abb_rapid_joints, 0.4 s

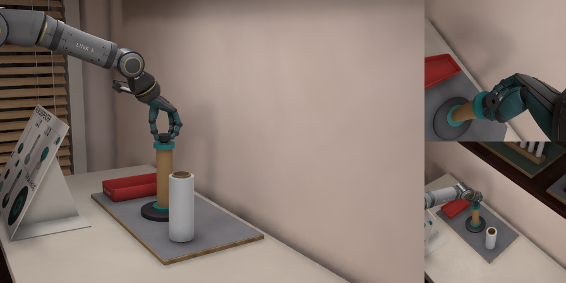R joints 12 40 11 71 0 34 -14, 654 -17 985, -1 -2 -100, 99 13 -1, 28, tips 13 19 104, 18 60 105, 3 59 105. Torso joints 554. Base. Camera 148 -1105 1241, 50 84 -22, 86 -51 1
MoveAbsJ [11.8,40.2,11.0,71.1,0.2,33.6,-13.7], vmax, fine, tool0;
g_MoveTo 28.0;
Set_thumb [13.2,19.0,104.0];
Set_index [18.4,59.9,105.2];
Set_middle [3.0,59.4,104.5];
Set_torso [553.9];
Set_base [0.0,0.0,0.0];

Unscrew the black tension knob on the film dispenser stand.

MoveAbsJ [23.3,61.5,33.3,39.6,4.2,65.2,-64.8], vmax, fine, tool0;
g_MoveTo 13.9;
Set_thumb [12.8,29.0,102.0];
Set_index [17.9,51.8,103.6];
Set_middle [3.5,55.7,104.1];
Set_base [-0.1,0.1,0.0];
